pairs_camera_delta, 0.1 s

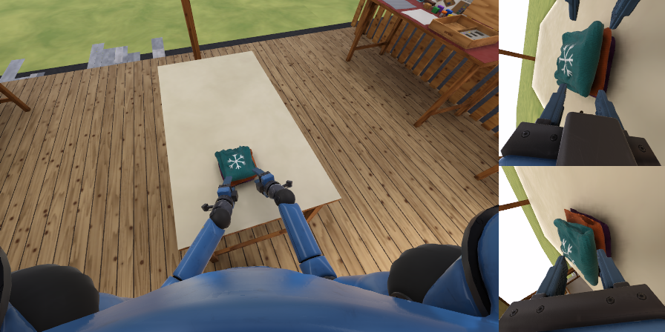R 35 46 913, -43 -34 84, 17 88 44, 50. L -87 82 894, 7 -46 88, 18 88 45, 51. Base. Head -3 57. Camera 907, 0 -54 -84

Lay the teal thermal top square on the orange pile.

R: position x=+12 y=+1 z=-12 rotation rx=+0.1 ry=-0.1 rz=+0.0 grip=+7 | L: position x=-6 y=+7 z=-16 rotation rx=+0.1 ry=+0.0 rz=+0.0 grip=+6 | base forward=+0 left=+0 turn_left=+0.0 | head pan=-0.1 tilt=+0.0
